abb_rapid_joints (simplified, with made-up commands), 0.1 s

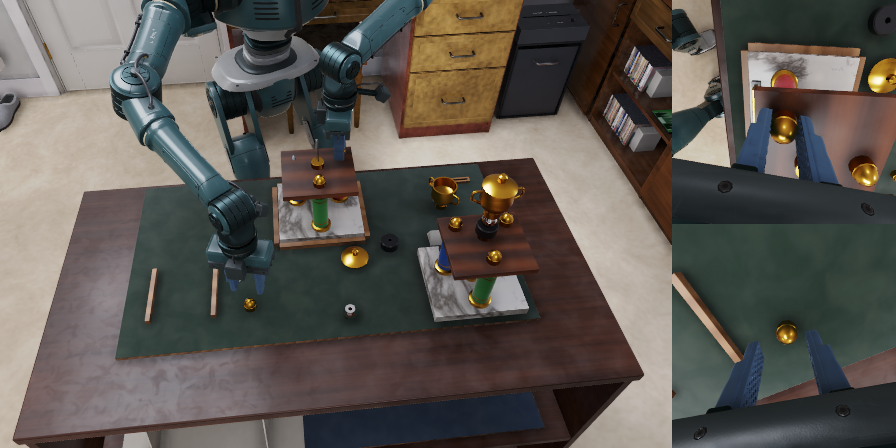R joints 84 38 -101 52 -86 75 -127, 592 -356 74, 0 -2 -100, 63 78 -1, 41. L joints 104 1 -109 80 -72 75 130, 445 -61 176, -1 0 -100, 82 -57 -1, 23. Torso joints 404. Base. Camera 1184 -499 925, -57 33 -76, 51 86 -1
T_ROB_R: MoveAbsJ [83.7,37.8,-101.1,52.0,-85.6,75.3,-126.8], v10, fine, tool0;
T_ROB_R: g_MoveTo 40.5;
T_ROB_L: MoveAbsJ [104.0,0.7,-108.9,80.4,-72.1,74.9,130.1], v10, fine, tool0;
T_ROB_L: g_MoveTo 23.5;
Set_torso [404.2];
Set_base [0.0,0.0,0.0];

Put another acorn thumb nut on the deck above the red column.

T_ROB_L: MoveAbsJ [102.5,1.2,-107.1,80.5,-74.3,76.4,107.1], v80, fine, tool0;
T_ROB_L: g_MoveTo 13.5;
